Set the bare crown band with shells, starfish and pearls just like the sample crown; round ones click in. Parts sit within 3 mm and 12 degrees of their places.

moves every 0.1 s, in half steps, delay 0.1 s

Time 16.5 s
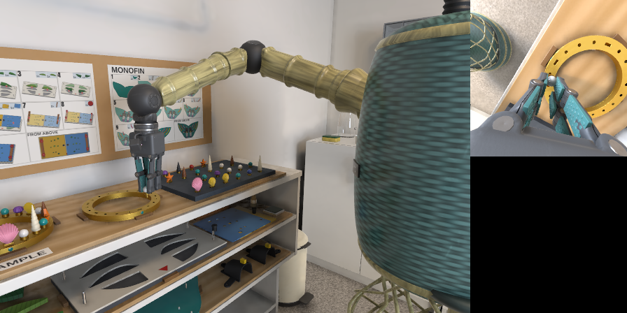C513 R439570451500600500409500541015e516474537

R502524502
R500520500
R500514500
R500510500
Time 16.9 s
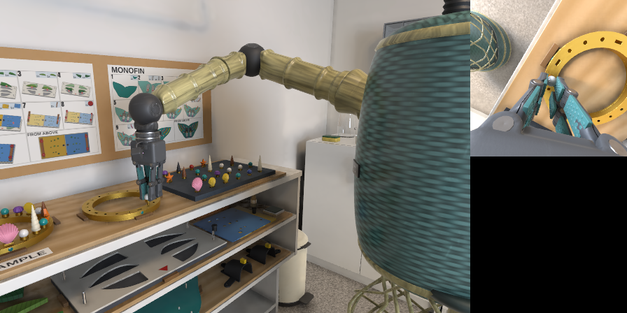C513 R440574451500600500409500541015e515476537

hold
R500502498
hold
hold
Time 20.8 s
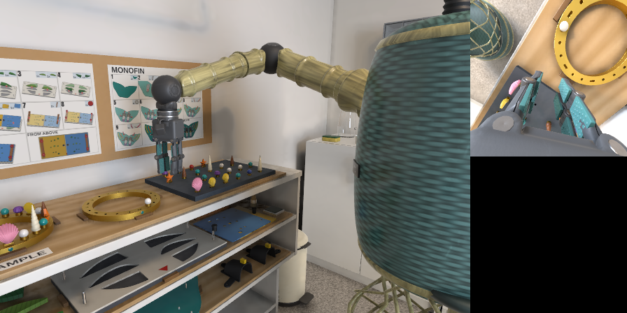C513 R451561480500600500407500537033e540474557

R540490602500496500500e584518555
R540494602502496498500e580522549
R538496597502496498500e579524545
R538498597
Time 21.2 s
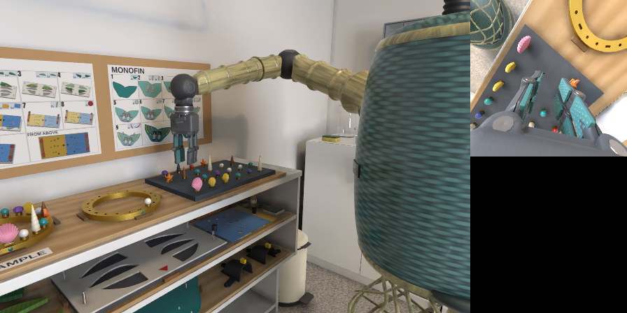C513 R459559500500600500406500535033e554477566

R538500599500496500500
R538502599
R538504597502496498500
R536508595502496498500
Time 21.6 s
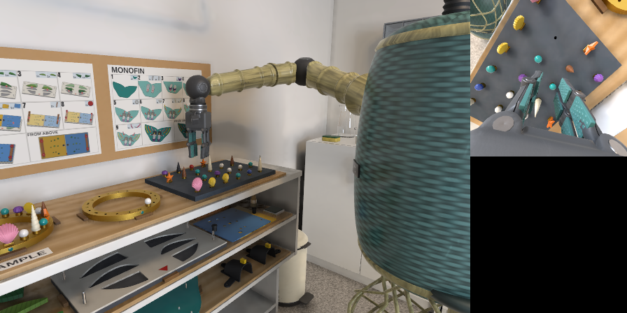C513 R467559522499600499405500532033e573484575

R533512587502496500500
R526520570
R520526550502498498500
R510526527
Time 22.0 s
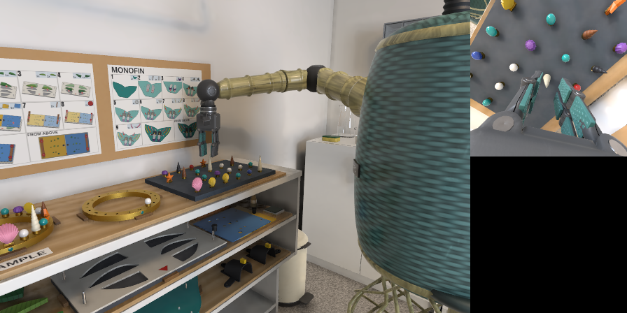C513 R474563540499600499405500530033e587491579

R502520506
R500512498
R500506498
hold
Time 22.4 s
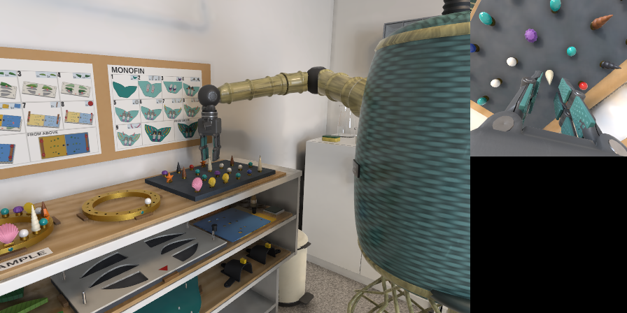C513 R475567542500600500404500529033e588493580

hold
hold
R500512498
R502528500
R502534500
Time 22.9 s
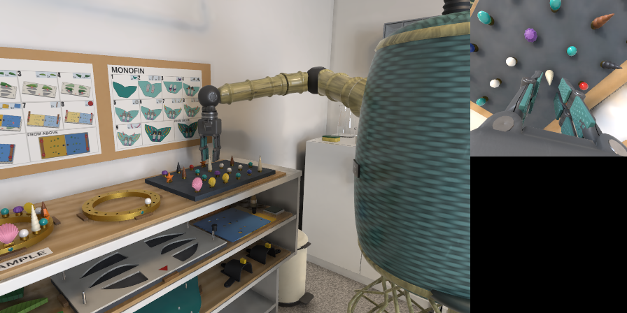C513 R475569542500600500404500529033e588493580

R502532500
R502526498e498514502
R500518498
R500512500
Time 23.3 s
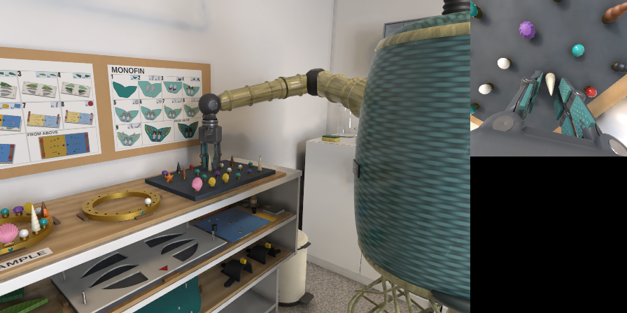C513 R475575542500600500404500529033e588495580

R500506500
hold
hold
R500500498500500500467
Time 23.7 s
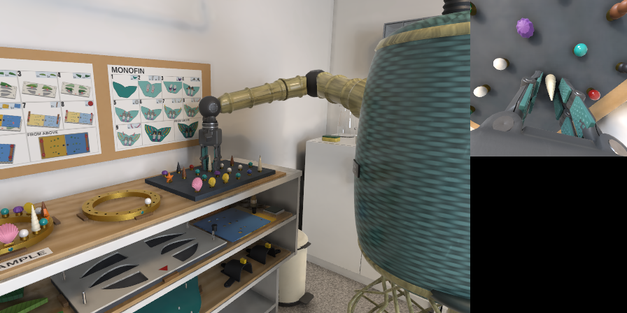C513 R475577543500600500404500529033e587496580

hold
hold
hold
hold
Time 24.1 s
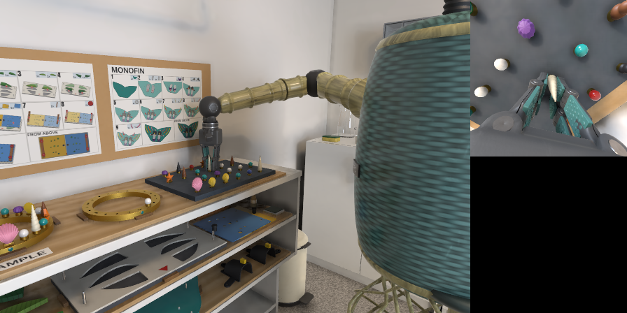C513 R476577542501600500404501529015e587496580

hold
R498478500
R496456494500500502500
R486442471500498502500
R478440444500496500500
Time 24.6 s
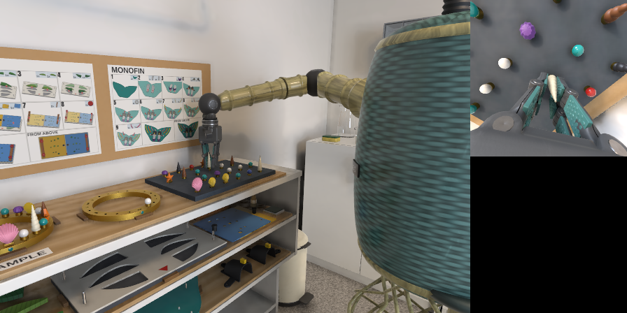C513 R475573542500600500404500529015e588495580

R468454421502496498500
R463470411500494498500
R461480407500494500500
R463486407500494502500e428474472
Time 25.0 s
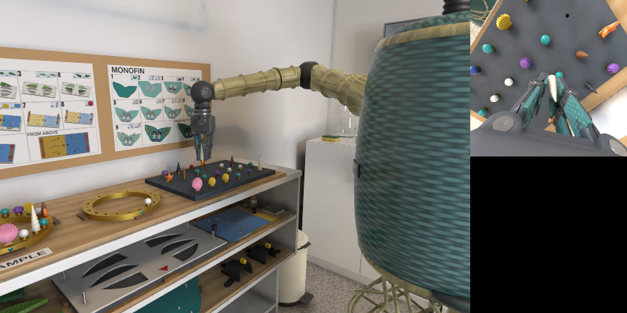C513 R467562524500600501403500525015e573484575

R462490405498494500500
R460494402498494500500
R460494402500494502500
R462496405500494502500
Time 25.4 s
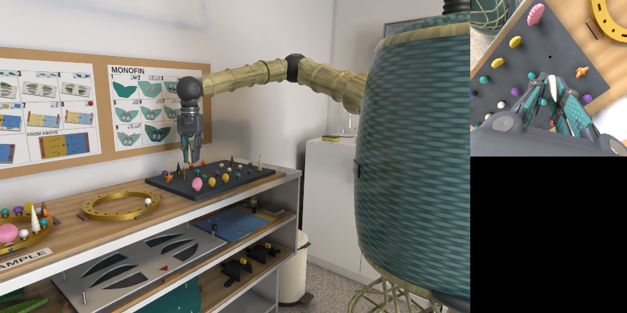C513 R460561505500600500402500521015e560480569

R462498405498494500500
R461500407498494500500
R460502404500494502500e424492450
R461506407500494502500
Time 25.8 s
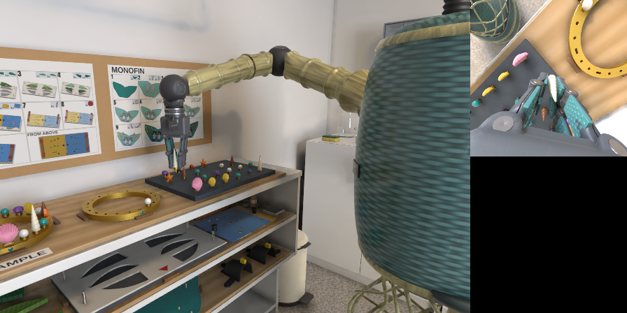C513 R450560482500600500401500516015e538474555

R463508413500494500500
R468514421498494500500
R475520438
R483526457500498502500
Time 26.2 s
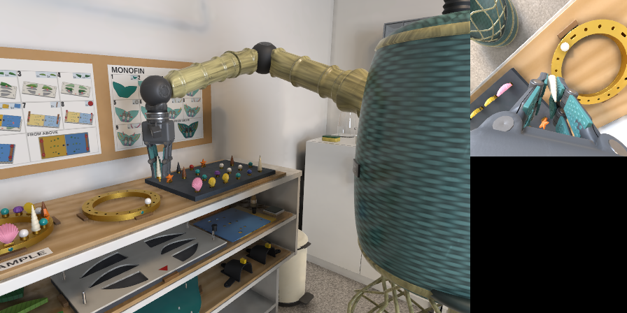C513 R442563463501600500401501512015e524474544

R492524479500498502500
R496518494
R498510498
R500506500
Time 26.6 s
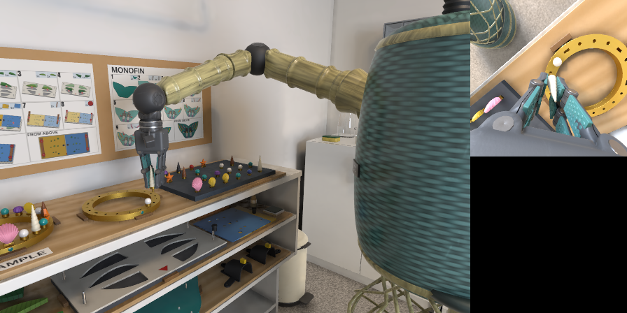C513 R440568459500600500401500511015e521475542

hold
hold
hold
hold
R500514502
